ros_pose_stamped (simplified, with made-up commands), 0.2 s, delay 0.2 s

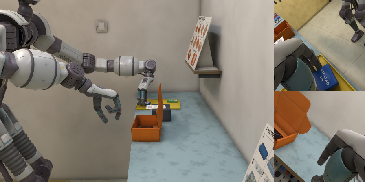R 527 -364 954, 17 1 -99, 97 16 17, 16, tips 22 33 153, 23 84 155, 9 54 93. L 706 425 793, 0 0 -100, 36 93 0, 54, tips 21 -19 153, 30 -94 154, 6 -93 154. Base. Camera 604 -1655 1388, 3 97 -24, 100 -4 -3
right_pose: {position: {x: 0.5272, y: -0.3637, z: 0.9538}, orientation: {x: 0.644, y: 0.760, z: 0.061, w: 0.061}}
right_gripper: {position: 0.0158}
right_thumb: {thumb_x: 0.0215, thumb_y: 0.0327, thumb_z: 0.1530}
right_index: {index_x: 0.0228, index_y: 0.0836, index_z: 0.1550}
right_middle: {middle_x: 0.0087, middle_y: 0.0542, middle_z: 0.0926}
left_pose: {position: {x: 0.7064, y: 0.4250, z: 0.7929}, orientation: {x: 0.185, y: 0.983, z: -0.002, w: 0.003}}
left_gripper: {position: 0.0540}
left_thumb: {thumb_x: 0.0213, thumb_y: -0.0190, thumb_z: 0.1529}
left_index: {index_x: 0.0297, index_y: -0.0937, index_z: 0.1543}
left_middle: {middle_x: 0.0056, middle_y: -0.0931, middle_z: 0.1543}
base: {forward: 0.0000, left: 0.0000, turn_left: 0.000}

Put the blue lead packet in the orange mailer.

right_pose: {position: {x: 0.5268, y: -0.3639, z: 0.9539}, orientation: {x: 0.644, y: 0.760, z: 0.061, w: 0.061}}
right_gripper: {position: 0.0159}
right_thumb: {thumb_x: 0.0214, thumb_y: 0.0325, thumb_z: 0.1530}
right_index: {index_x: 0.0227, index_y: 0.0838, index_z: 0.1550}
right_middle: {middle_x: 0.0087, middle_y: 0.0542, middle_z: 0.0927}
left_pose: {position: {x: 0.7060, y: 0.4108, z: 0.8523}, orientation: {x: 0.177, y: 0.984, z: 0.000, w: -0.003}}
left_gripper: {position: 0.0395}
left_thumb: {thumb_x: 0.0214, thumb_y: -0.0252, thumb_z: 0.1523}
left_index: {index_x: 0.0297, index_y: -0.0909, index_z: 0.1538}
left_middle: {middle_x: 0.0057, middle_y: -0.0908, middle_z: 0.1536}
